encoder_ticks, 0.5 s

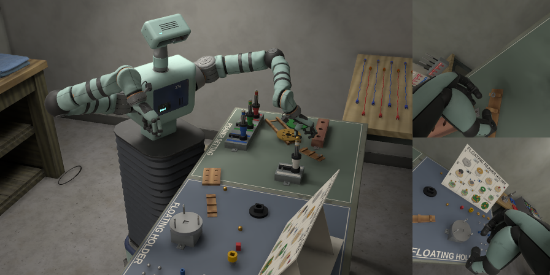R joints 95 99 -55 113 124 -98 71, 456 -333 1207, 0 0 -100, 100 0 0, 14, tips 14 21 91, 14 58 92, 5 36 62. L joints 96 67 -91 96 94 -98 132, 582 313 991, -1 -1 -100, -66 -75 1, 14, tips 14 -21 91, 14 -58 92, 5 -37 62. Torso joints 245. Base. Camera 1618 -1064 1952, -67 55 -49, 65 76 -3
3133,3178,1419,3338,3456,938,2852,14,14,21,91,14,58,92,5,36,62,3140,2814,1011,3137,3116,938,3550,14,14,-21,91,14,-58,92,5,-37,62,245,0,0,2048

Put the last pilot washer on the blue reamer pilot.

3133,3178,1419,3339,3456,938,2852,14,14,20,91,14,58,92,5,36,62,3138,2732,969,2968,3202,856,3715,14,14,-21,91,14,-57,92,5,-37,62,245,0,0,2048
